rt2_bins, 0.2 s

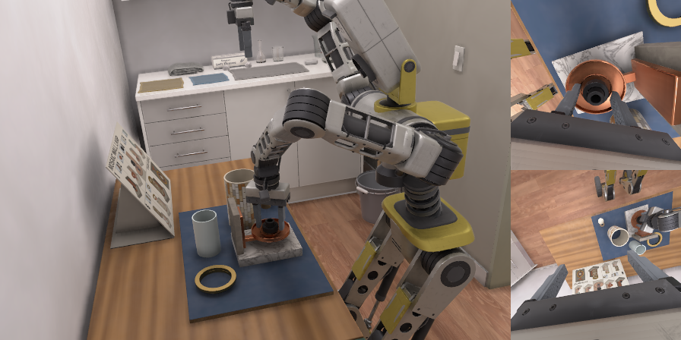R 369 -305 1318, 0 0 -100, 0 100 0, 110. L 375 -28 886, 0 0 -100, 89 -46 0, 55. Base. Camera 531 1052 1551, -11 -90 -42, -99 15 -8

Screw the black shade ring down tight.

0 128 128 128 128 128 128 0 128 128 128 128 127 138 128 128 128 128
